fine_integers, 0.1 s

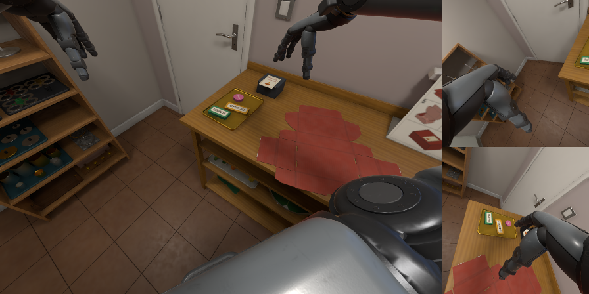R 475 -401 1184, 0 0 -100, 100 0 0, 96, tips 17 -13 122, 29 106 123, 6 107 125, -18 107 121. L 588 98 1234, 0 0 -100, -100 0 0, 96, tips 17 13 122, 29 -106 123, 6 -107 125, -18 -107 121. Base. Head -23 51. Camera 121 -29 1399, 58 -25 -78, -39 -92 0
47540,-40061,118408,22226,22201,-21,9600,1683,-1268,12194,2906,10596,12350,560,10699,12461,-1797,10679,12108,58766,9847,123408,22207,-22203,16,9600,1692,1266,12196,2906,-10598,12349,560,-10690,12459,-1799,-10701,12099,0,0,0,-4060,8892

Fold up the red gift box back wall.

47464,-40167,118395,22223,22210,2,9600,1682,-1267,12195,2905,10593,12351,560,10697,12462,-1797,10676,12109,58739,9713,123404,22216,-22209,1,9600,1692,1266,12196,2906,-10598,12349,560,-10690,12459,-1799,-10701,12099,9,-1,-433,-4061,8891
